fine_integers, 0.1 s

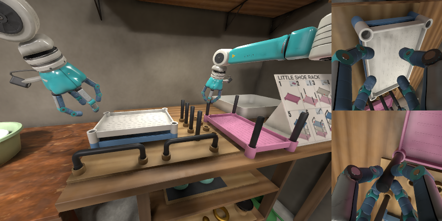R 631 -466 130, 30 -4 -95, -65 73 -23, 18, tips 0 -16 123, 17 0 123, 0 15 123, -14 0 122. L 553 71 180, 42 -26 -87, 76 62 18, 50, tips 0 32 123, 32 0 123, 0 -32 123, -32 0 123. Base. Head -21 20. Camera 165 -34 279, 88 -34 -34, -36 -93 0
63061,-46583,12962,-10502,26625,-2151,1754,0,-1630,12255,1719,0,12328,0,1464,12264,-1380,0,12225,55323,7148,17999,11760,23413,-614,5033,0,3171,12290,3189,0,12319,0,-3203,12280,-3178,0,12296,0,0,0,-3667,3428

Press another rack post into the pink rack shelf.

62965,-46516,13898,-10509,26626,-2156,3548,0,-2930,12255,2919,0,12228,0,2964,12264,-2880,0,12225,55301,7157,18007,11759,23412,-614,5051,0,3221,12285,3150,0,12240,0,-3212,12274,-3242,0,12309,-2,1,-4,-3650,3431
